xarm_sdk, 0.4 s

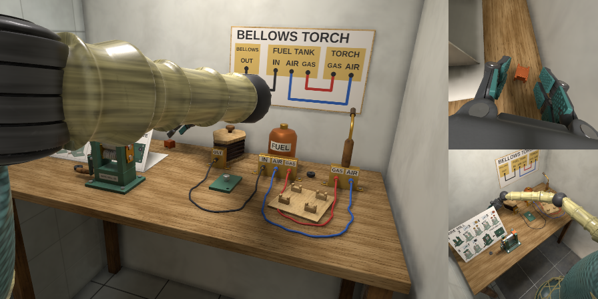R 1045 13 89, 30 65 -70, 91 -43 -1, 54. Base. Camera -168 -507 474, 91 23 -34, 25 -97 3
arm.set_servo_cartesian([1044.7, 12.7, 89.0, -179.5, -45.9, 64.5])
arm.set_gripper_position(409)
base.move(0.0, 0.0, 0.0)

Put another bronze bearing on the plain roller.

arm.set_servo_cartesian([1046.8, 15.3, 73.8, -179.9, -45.9, 64.4])
